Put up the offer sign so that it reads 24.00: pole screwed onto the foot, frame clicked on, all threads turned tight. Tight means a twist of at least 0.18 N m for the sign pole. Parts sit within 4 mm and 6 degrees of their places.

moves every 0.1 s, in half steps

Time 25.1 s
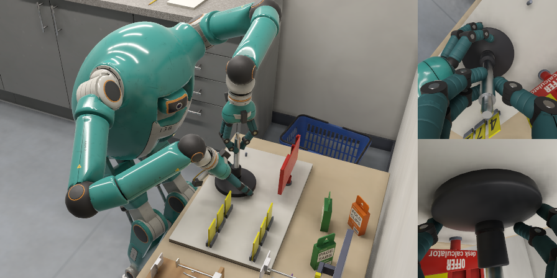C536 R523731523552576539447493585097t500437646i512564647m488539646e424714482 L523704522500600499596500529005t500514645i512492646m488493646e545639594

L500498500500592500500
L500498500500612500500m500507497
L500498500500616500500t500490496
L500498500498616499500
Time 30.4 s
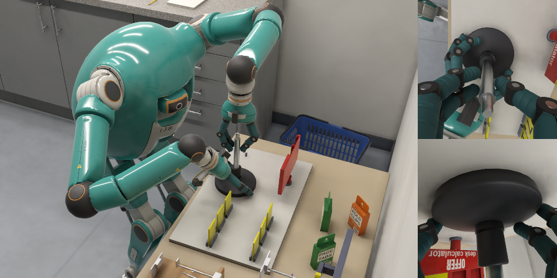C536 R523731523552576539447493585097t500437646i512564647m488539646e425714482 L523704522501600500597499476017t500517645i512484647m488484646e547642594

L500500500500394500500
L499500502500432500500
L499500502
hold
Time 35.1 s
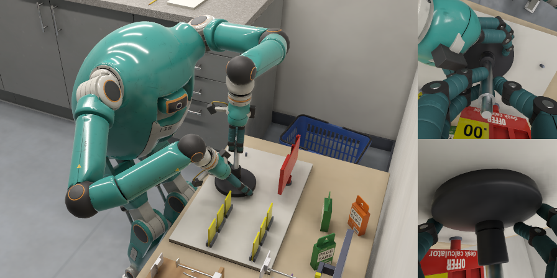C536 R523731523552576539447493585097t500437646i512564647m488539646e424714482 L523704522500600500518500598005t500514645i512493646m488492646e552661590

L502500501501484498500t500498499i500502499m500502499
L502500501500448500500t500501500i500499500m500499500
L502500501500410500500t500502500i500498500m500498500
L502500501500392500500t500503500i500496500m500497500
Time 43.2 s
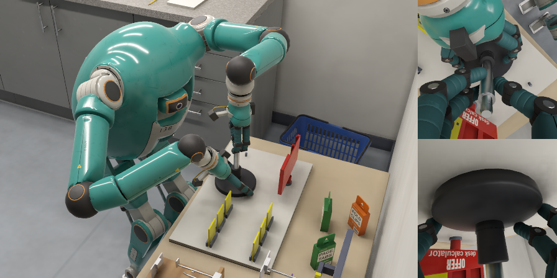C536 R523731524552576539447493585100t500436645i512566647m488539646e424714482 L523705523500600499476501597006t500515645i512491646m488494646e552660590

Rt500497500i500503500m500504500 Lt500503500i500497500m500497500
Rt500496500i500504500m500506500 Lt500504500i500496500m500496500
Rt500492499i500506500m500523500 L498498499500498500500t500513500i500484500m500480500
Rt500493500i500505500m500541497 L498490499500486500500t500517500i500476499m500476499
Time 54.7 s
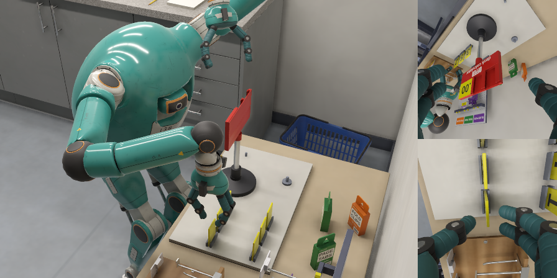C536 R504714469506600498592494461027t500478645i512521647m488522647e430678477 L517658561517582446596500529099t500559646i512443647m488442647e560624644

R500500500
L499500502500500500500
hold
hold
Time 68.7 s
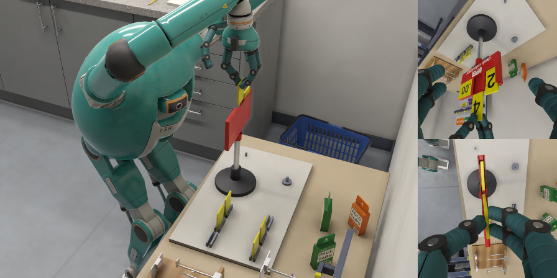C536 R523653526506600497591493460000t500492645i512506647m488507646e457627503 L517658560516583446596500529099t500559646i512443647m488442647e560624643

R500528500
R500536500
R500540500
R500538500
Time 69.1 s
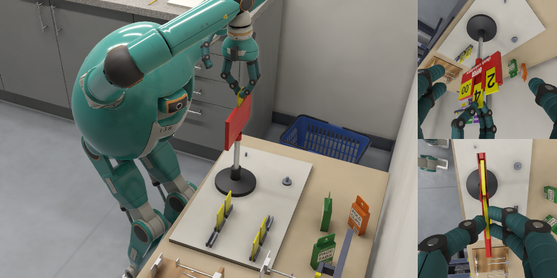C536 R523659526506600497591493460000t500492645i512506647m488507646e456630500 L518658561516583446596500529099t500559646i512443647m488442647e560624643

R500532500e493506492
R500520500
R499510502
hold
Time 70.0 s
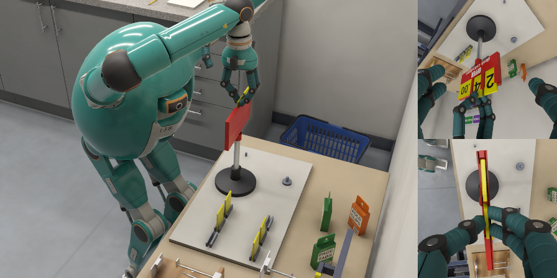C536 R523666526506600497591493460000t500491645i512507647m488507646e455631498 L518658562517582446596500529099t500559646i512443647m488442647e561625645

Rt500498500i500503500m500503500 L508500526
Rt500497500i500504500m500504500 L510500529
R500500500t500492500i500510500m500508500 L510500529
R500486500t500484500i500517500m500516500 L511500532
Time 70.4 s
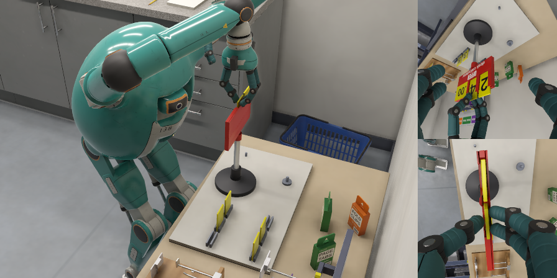C536 R523666526506600497591493460008t500486645i512512647m488512647e455631498 L520658568516582446596500529099t500559646i512443647m488442647e562626651

R497470496t500478500i500523500m500522500 L511500532
R486458487t500479500i500522500m500522500 L511500532
R469456472 L509502531
R443470448i500507499 L510500529
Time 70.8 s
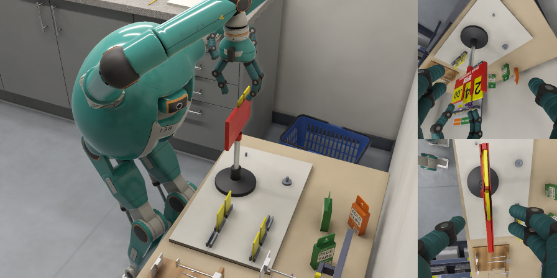C536 R520658523506600497591493460055t500463646i512535647m488535647e453629499 L522658575516582446596500529099t500559646i512443647m488442647e564629658

R419490428e419514465 L509500527
R407502417e405522463 L506500520
R404504414e404530465 L503500512
R408506415e409532472
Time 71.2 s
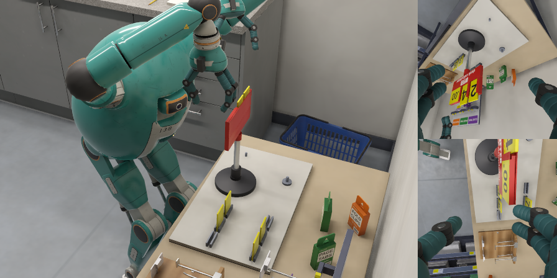C536 R501657506507600497591493460060t500461645i512538646m488538646e434634491 L524658579516582446596500529099t500559646i512443647m488442647e564630663

R413508422e418530481 L502500501
R435506442e440522491
R458502462e461512497
R480500481e482504500
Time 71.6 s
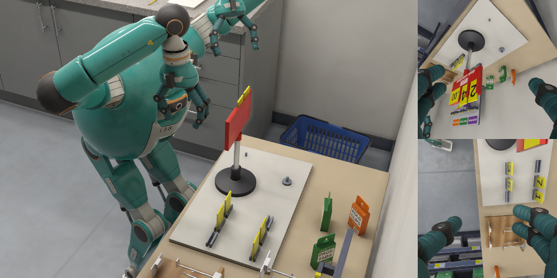C536 R486658493507600497591493460060t500461645i512538646m488538646e420639488 L524658579516583446596500529099t500559646i512443647m488442647e564630663

hold
hold
hold
hold
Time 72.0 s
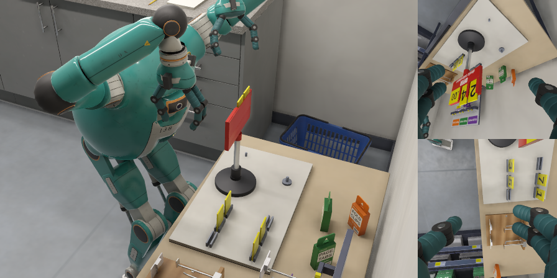C536 R486658492506600497591493460060t500461645i512538646m488538646e419639488 L524658579516583446596500529099t500559646i512443647m488442647e564630663

hold
hold
hold
hold
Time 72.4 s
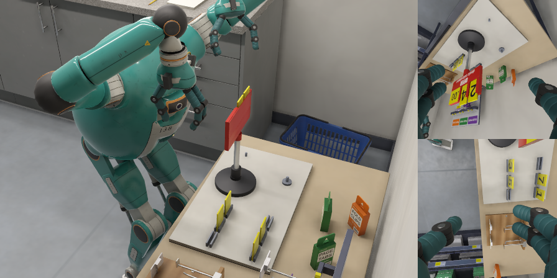C536 R486658492506600497591493460060t500461645i512538646m488538646e419639488 L524658579516583446596500529099t500559646i512443647m488442647e564630663

done
